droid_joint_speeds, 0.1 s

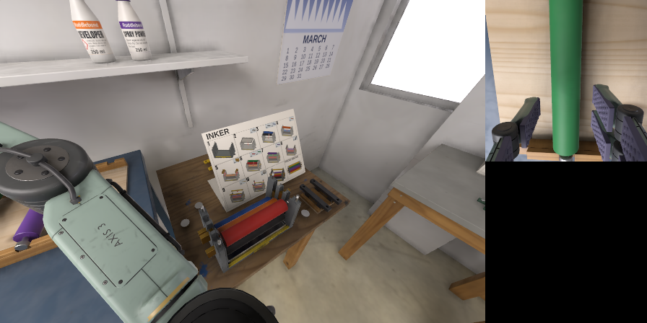R joints -32 113 -87 43 -74 105 67, 585 549 1053, -1 7 -100, 20 -98 -7, 49. Torso joints 615. Base. Head -15 39. Camera 238 -23 1355, 74 -21 -64, -27 -96 0

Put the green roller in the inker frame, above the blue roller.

[0.15, -0.13, -0.01, 0.32, -0.01, -0.18, 0.14, 0.59, 0.000, 0.000, 0.000, 0.00, 0.00, 0.00]
